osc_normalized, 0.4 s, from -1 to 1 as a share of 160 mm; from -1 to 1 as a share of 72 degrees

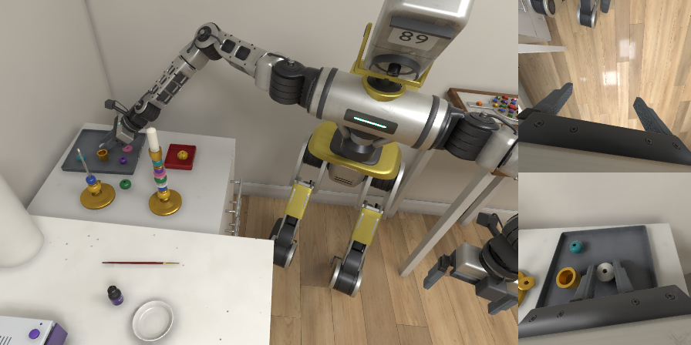R 194 -773 20, 42 -64 -64, -83 -56 1, 30. L 373 265 218, 0 0 -100, 0 100 0, 110. Base. Camera 789 -37 819, -65 -21 -73, -38 92 8

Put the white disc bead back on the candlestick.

[-0.005, -0.001, 0.132, 0.000, 0.000, 0.000, 0.64, 0.000, 0.000, 0.000, 0.000, 0.000, 0.000, -1.00, 0.000, 0.000, 0.000]
